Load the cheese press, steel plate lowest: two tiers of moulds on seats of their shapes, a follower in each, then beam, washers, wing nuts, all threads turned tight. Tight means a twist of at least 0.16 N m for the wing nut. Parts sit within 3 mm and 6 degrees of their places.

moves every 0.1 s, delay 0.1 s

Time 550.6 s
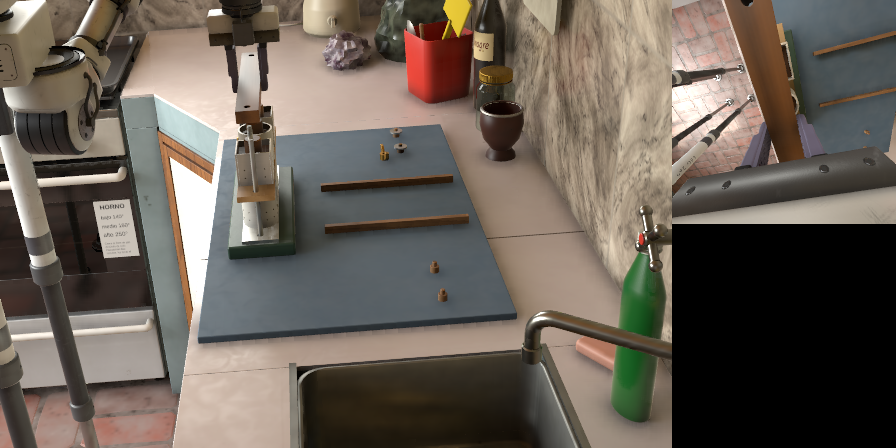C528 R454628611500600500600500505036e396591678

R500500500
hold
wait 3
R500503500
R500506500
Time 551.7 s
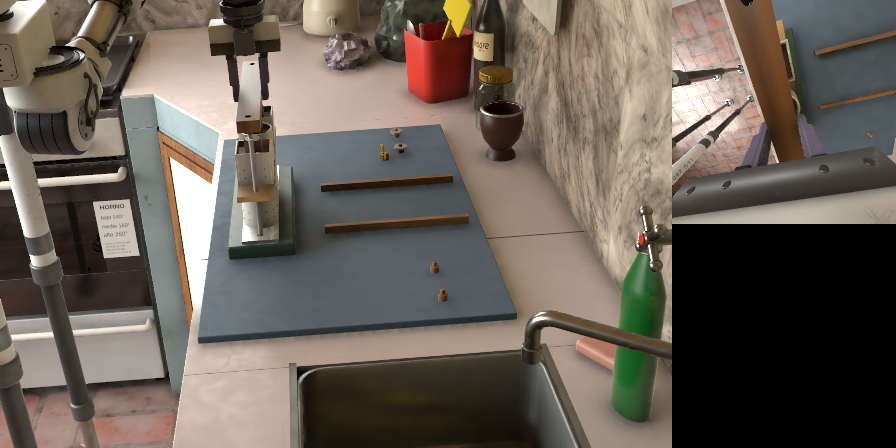C528 R454631611500600500600500505036e396592679

R502500499
R501499498
R501499497
hold
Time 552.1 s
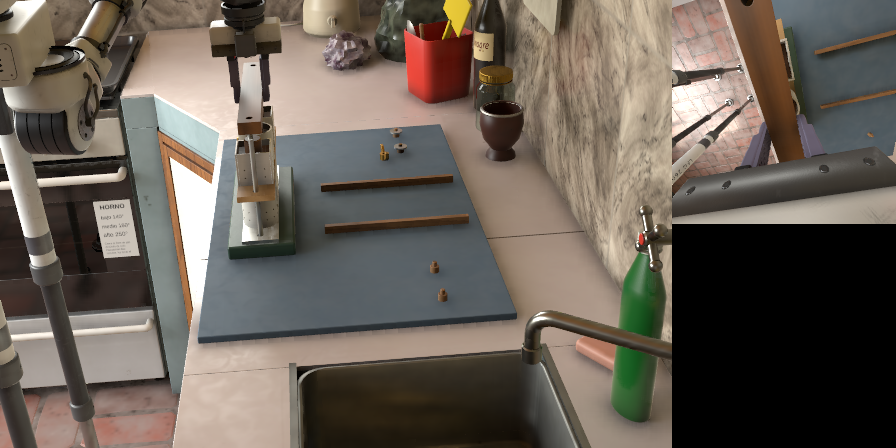C528 R455632611500600500600500505036e397593679

hold
R500500499
R499502500500500499500
R499504501500500498500
R499505501
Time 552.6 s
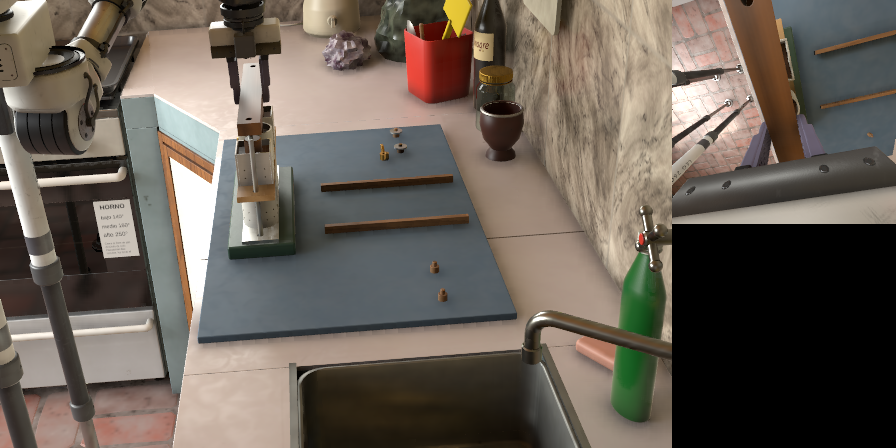C528 R454633611501600500600499505036e396593679

R499505501e496501501
R499505500e497499500
R500505500
R500505500
